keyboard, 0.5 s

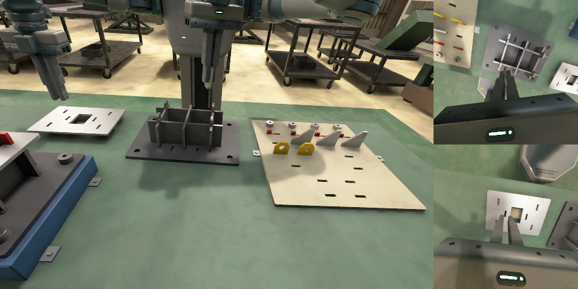R -435 267 561, 0 100 0, 100 0 0, 13. L -11 189 561, -6 100 1, -91 -5 -41, 6. Camera 358, 4 60 80, 100 -6 0

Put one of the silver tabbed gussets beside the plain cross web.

L> a62 f45 w16 k1 e19 j1 x6
